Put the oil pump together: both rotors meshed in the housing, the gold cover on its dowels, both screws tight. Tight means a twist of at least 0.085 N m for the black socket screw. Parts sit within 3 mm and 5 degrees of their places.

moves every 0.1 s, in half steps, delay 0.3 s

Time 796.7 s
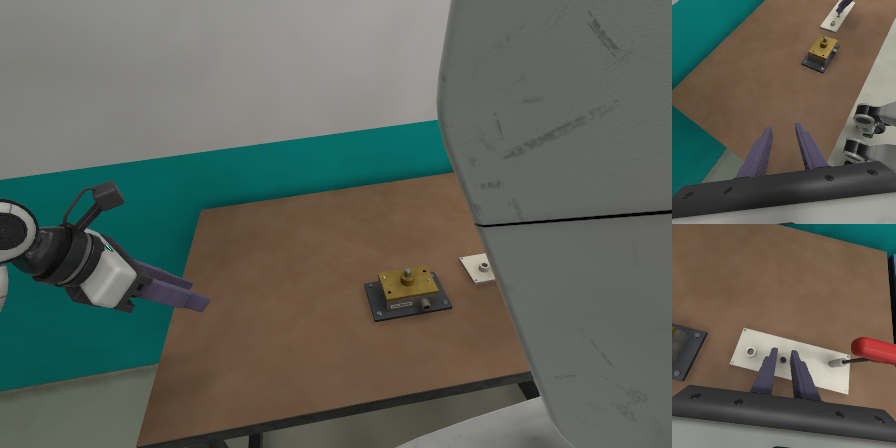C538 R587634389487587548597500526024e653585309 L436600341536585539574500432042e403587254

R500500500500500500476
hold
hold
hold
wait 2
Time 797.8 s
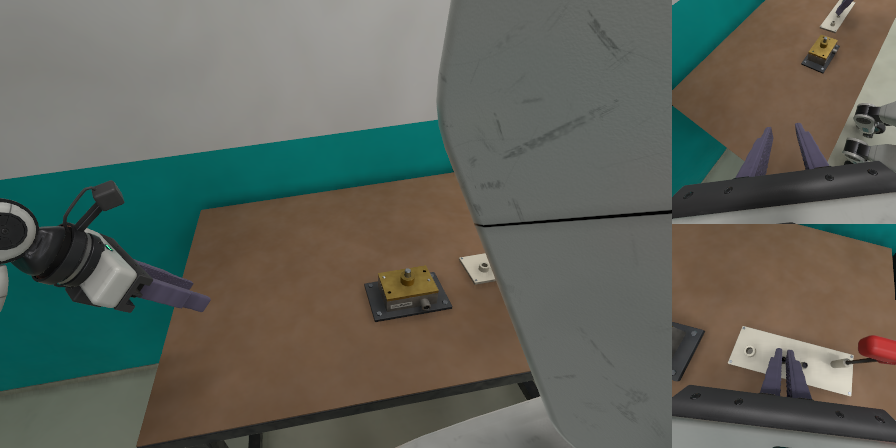C538 R587636389487587548597500526008e653585309 L436600341536585539574500432042e403587254

R494444498
R486438496
R483442495500498500500
R483458494
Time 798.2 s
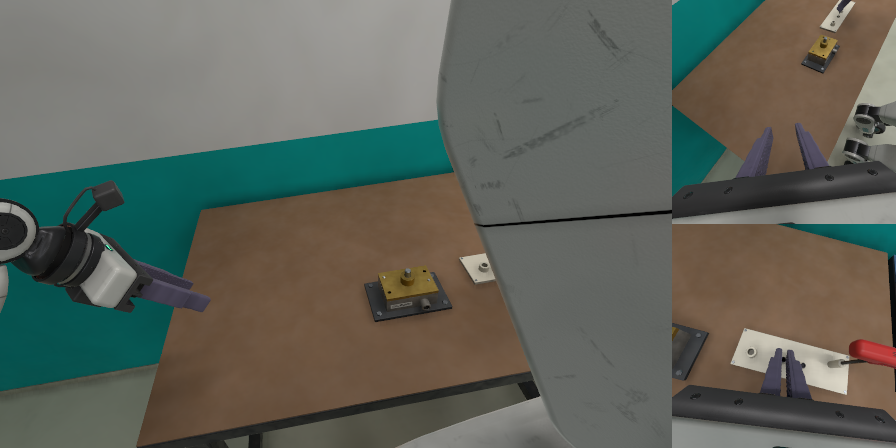C538 R587631389487587548597500526008e653584310 L436600341536585539574500432042e403587254

R485474494500498500500
R490488497500498500500
hold
hold
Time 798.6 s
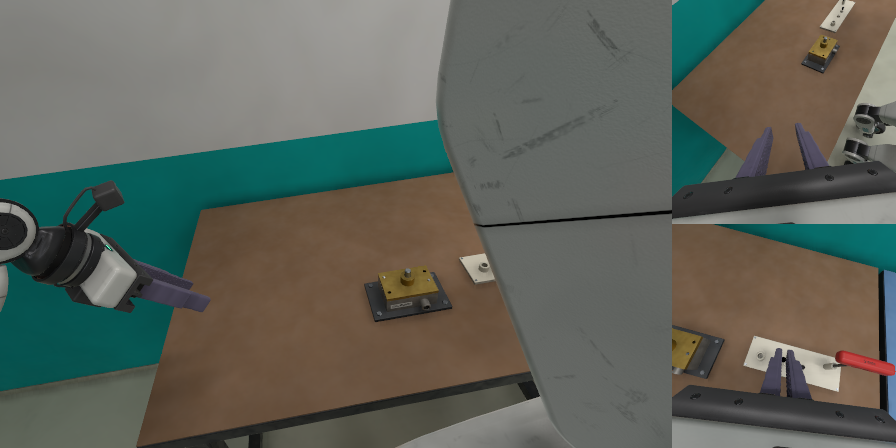C538 R584620388487587548596500527008e651582313 L436600341536585539574500432042e403587254

hold
R490492497500498500500
R475482491500496500500
R452474485500494500500e479492525
R435476479500490500500
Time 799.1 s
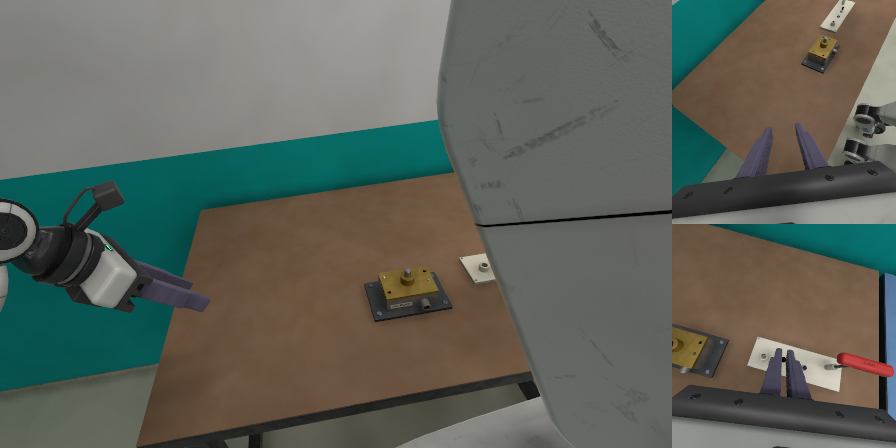C538 R582618387486587548596500528008e650582314 L436600341536585539574500432042e403587254

R418482472500488500500
R407490469500486500500
R403496468500486500500
R403498468500486500500
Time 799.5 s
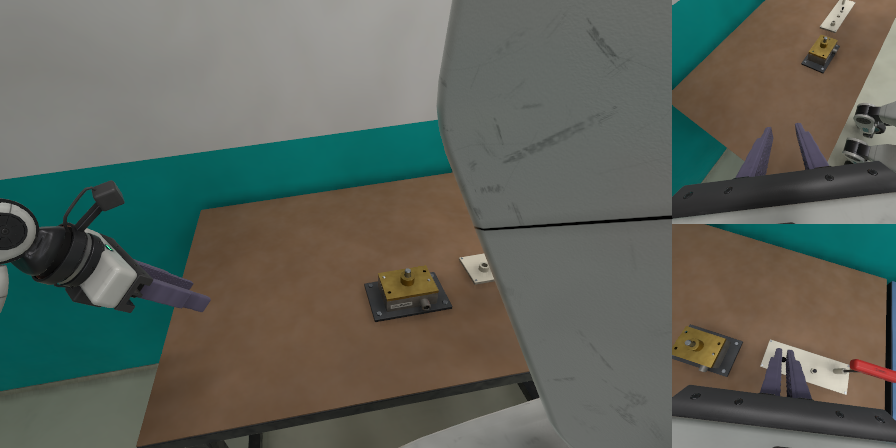C538 R573613384484587547595500532008e645581319 L436600341536585539574500432042e403587254

R403500468499486502500
R403502468499484502500
R403504468500484500500
R403506468500486500500
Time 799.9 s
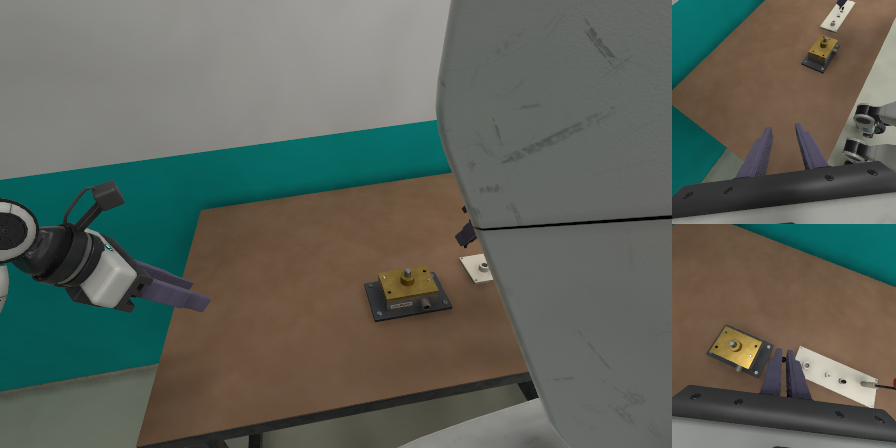C538 R555612378480587546591500541008e632582329 L436600341536585539574500432042e403587254

R403508468500486500500
R409514470499486502500
R433536478499490502500
R462558486499494502500
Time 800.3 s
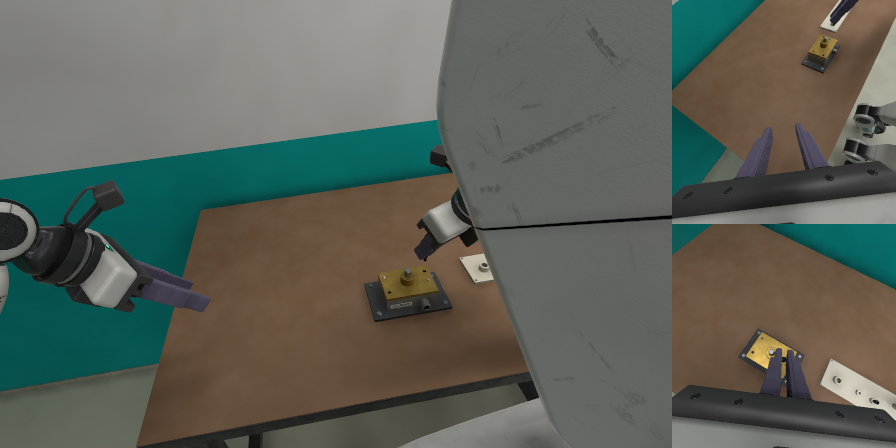C538 R531613371475587542586500552008e616583336 L436600341536585539574500432042e403587254

R485554494
R496538499
R500520500 L500500500
hold
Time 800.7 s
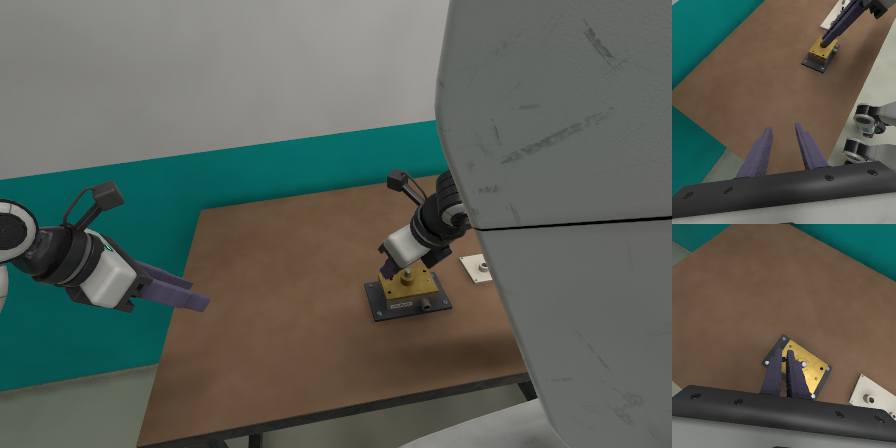C538 R516620366471587540581500558008e606587337 L436600341536585539574500432042e403587254

hold
hold
hold
hold
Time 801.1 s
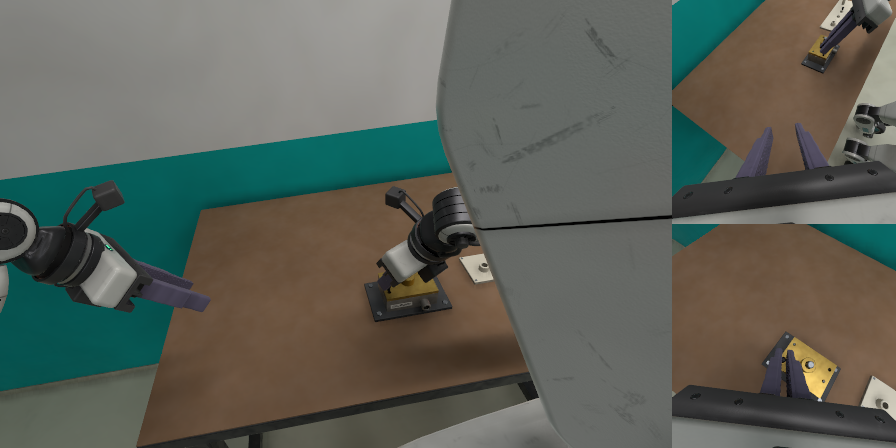C538 R515625366471587540581500558008e606590337 L436600341536585539574500432042e403587254

hold
R502506501
R502512499501500498500
R501516498
R498514499
hold
R500502500
hold
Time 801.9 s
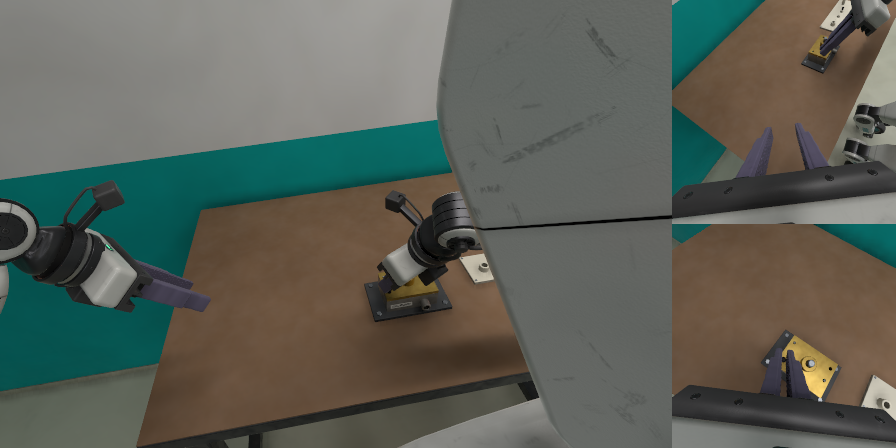C538 R516628365472587540581500558008e607591336 L436600341536585539574500432042e403587254

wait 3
R502502499
hold
hold
R502502499500500500514
R502502499500500500513
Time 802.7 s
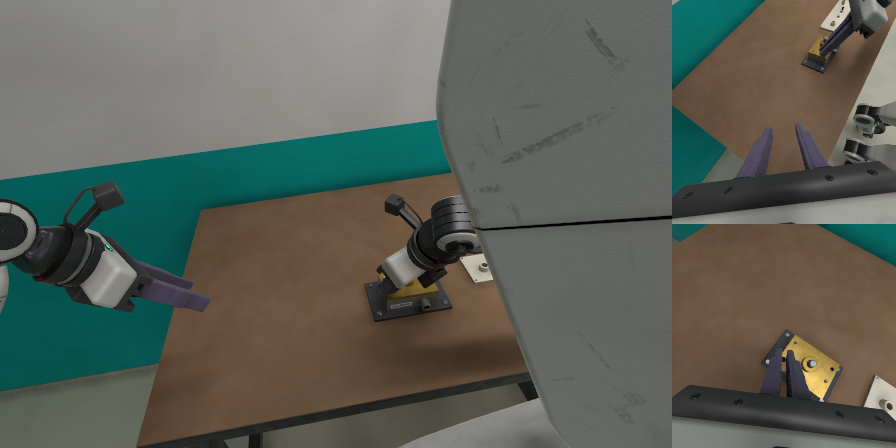C538 R515628365471587540581500558008e607591336 L436600341536585539574500432042e403587254

hold
hold
hold
hold
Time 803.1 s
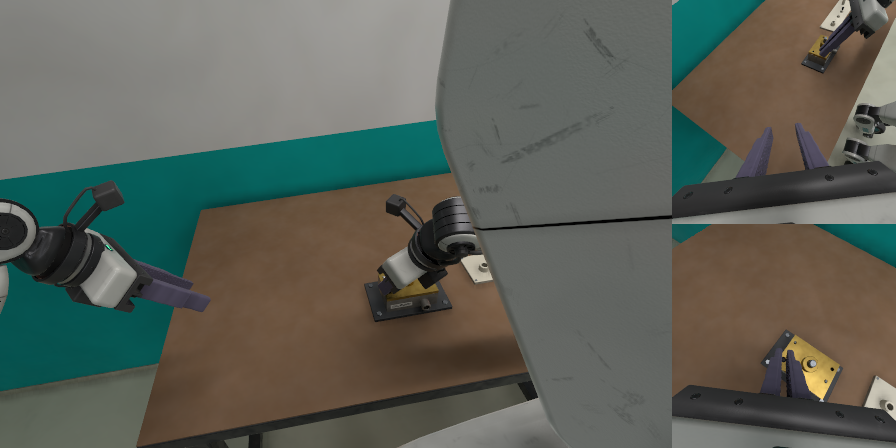C538 R515628365471587541581500558008e607591336 L436600341536585539574500432042e403587254

hold
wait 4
R500484500
R504466501
R525448509500502500500
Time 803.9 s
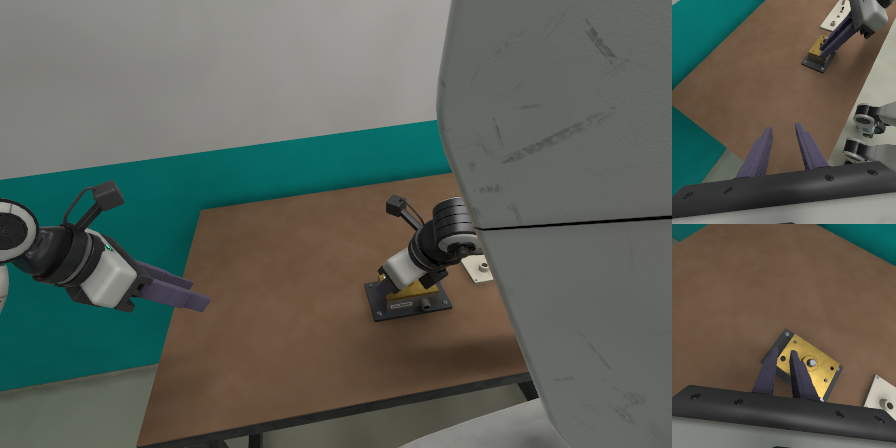C538 R516629365471587540581500558021e607591336 L436600341536585539574500432042e403587254

R554444516500506500503
R580460525500508500500
R600482530500510500500
R607494532500510500500
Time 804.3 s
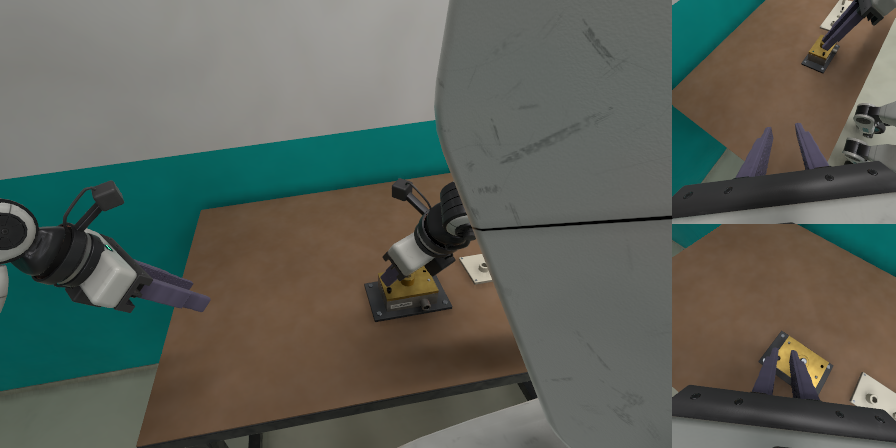C538 R519620367472587541582500557021e608588337 L436600341536585539574500432042e403587254

R607496532500510500500
R607496532500512500500
R607498532498512499500
R607502532498510499500
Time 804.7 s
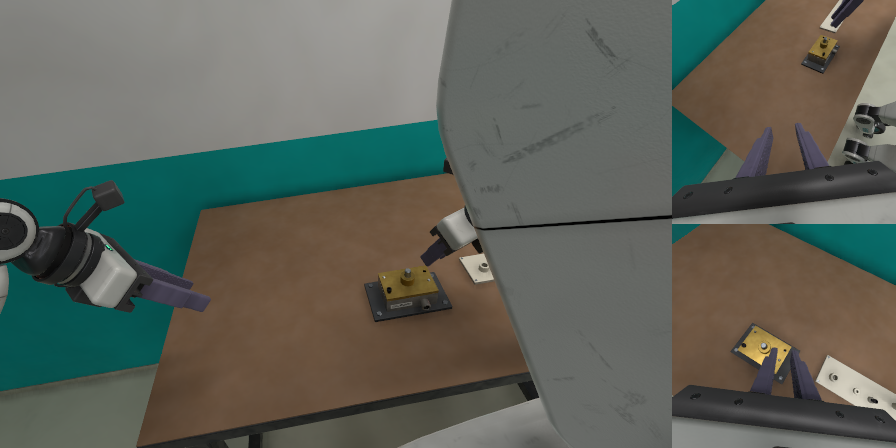C538 R541616373474586543586500551024e625585332 L437600341536584539574500432042e403587254

R607502532501510498500
R607504532501512498500
R607506532500512500500
R607508532500510500500
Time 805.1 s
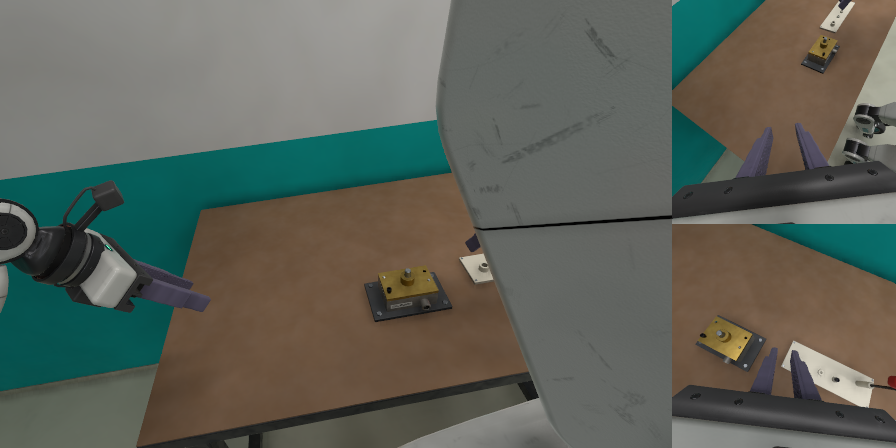C538 R562616379477587544589501545024e642583322 L436600341536584539574500432042e403587254

R602514531500510500500
R575540522500508500500e532486459
R546566514
R521564506501502498500
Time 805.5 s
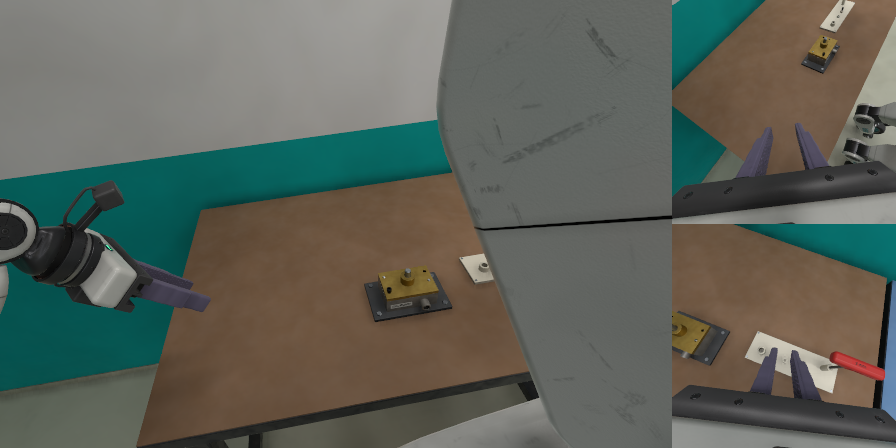C538 R588617387481587546593500537024e654580310 L437600341536585539574500432042e403587254

R506544502
R498522499
hold
hold
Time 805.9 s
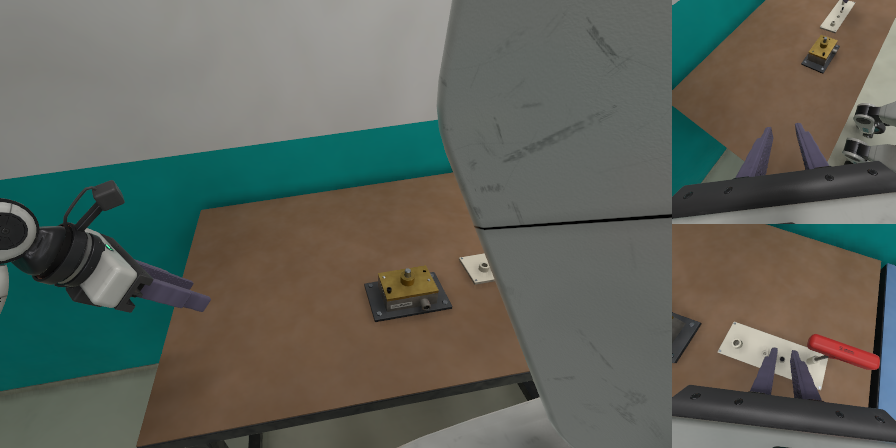C538 R597628389483587547594500534024e659579303 L437600341536585539574500432042e403587254

hold
R500500500
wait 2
R499510502
R499520504
R497526503
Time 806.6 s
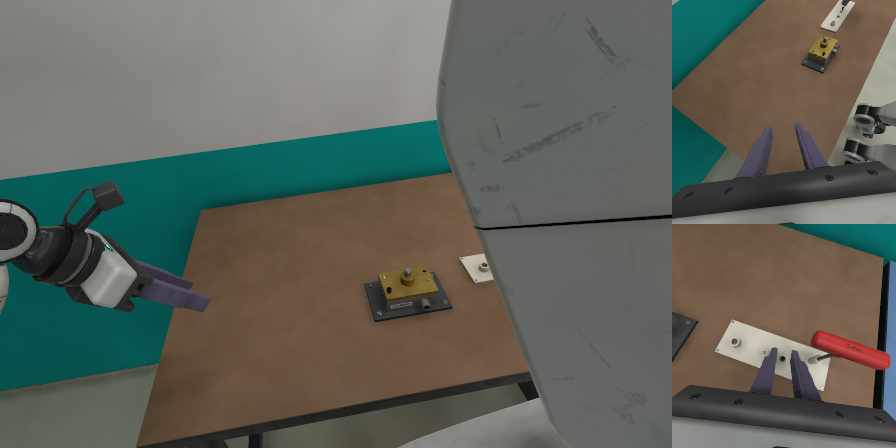C538 R597631389483587547594500534024e659580303 L436600341536585539574500432042e403587254

R499524502
hold
hold
R500500500
